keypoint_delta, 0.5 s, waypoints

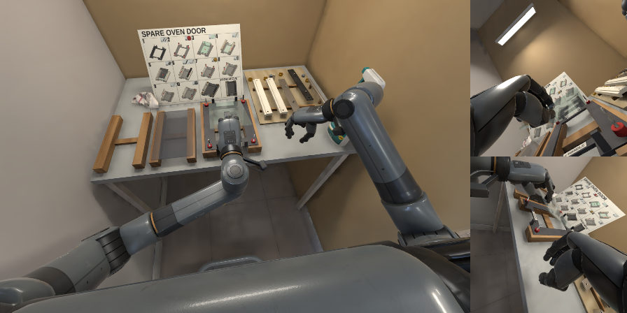R 214 469 412, 0 100 0, -80 0 60, 26, tips 17 26 123, 25 68 125, 6 68 125, -13 40 66. L -16 445 445, -12 58 81, 8 82 -57, 0, tips 17 -40 123, 24 -55 123, 6 -56 121, -14 -43 56. Base. Camera 534, 0 82 57, 100 0 0

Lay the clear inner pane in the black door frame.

R500500500496500503504500498t500500500i500500500m500500500r500499499 L500529491502503498502503499t505472486i499515492m500513492r500500500 B500500500
